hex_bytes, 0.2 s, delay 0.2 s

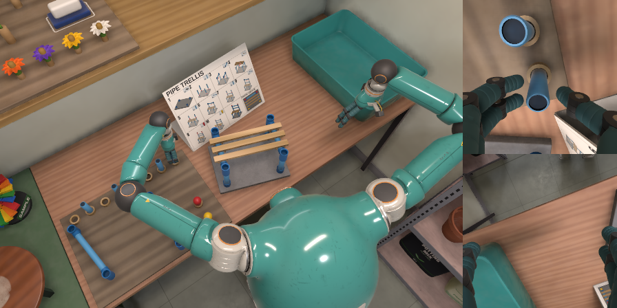R 431 995 692, 0 100 0, -96 0 -27, 126, tips 0 -75 146, 12 74 147, -12 74 147. L -275 1190 658, 1 100 -1, -27 1 96, 35, tips 0 26 145, 12 -25 147, -12 -25 146. Base. Camera 2093, -2 88 48, 100 3 0

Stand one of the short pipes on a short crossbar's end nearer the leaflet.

800800800800800800000800800800800800800800800800800800800800800800E7A8007F47FA80080E7FC80080C7FB800800800
